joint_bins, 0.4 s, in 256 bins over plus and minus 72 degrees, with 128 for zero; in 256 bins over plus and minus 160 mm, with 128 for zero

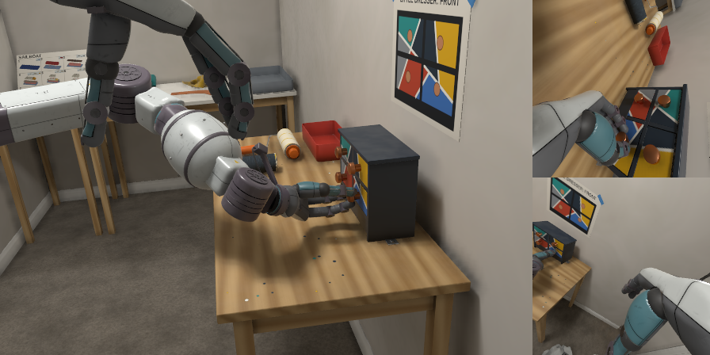R joints 148 57 -72 111 84 -97 52, 686 -249 415, 0 0 -100, 100 0 0, 119, tips 21 -14 152, 30 130 154, 6 130 155. L joints 130 34 -113 92 26 -75 -122, 995 216 89, 100 -1 0, -1 -67 74, 16, tips 22 -41 153, 34 -76 154, 9 -77 154. Torso joints 275. Base. Camera 749 -716 536, 7 92 -38, 99 -10 -7

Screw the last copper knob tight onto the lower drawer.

128 128 128 128 128 128 128 255 128 128 128 128 128 128 128 128 128 132 113 100 120 108 102 98 1 128 129 129 128 127 128 128 127 129 128 128 128 128
